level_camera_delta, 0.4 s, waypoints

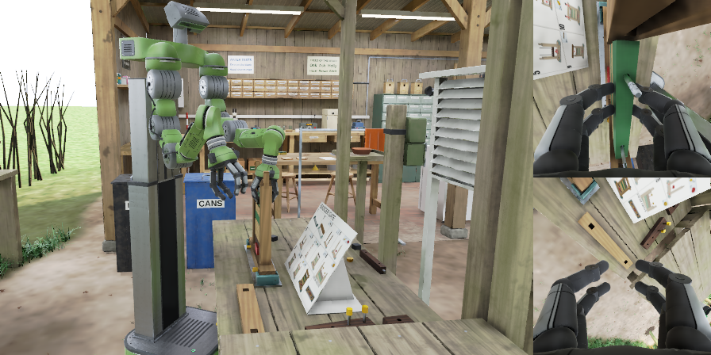R -104 286 1310, 32 91 -25, 78 -40 -48, 36, tips 19 -26 146, 18 27 147, -18 27 147, -18 -27 147. L -12 387 1641, -16 99 -1, -97 -16 -16, 19, tips 18 18 147, 18 -17 146, -18 -17 145, -18 18 147. Base. Camera 1364, 0 18 98, 100 -1 0

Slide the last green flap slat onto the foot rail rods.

R500500501500500500499t500501500i500500500m500499500r500501500 L500508500500500500485t500490496i500519492m500512495r500487495 B499500500
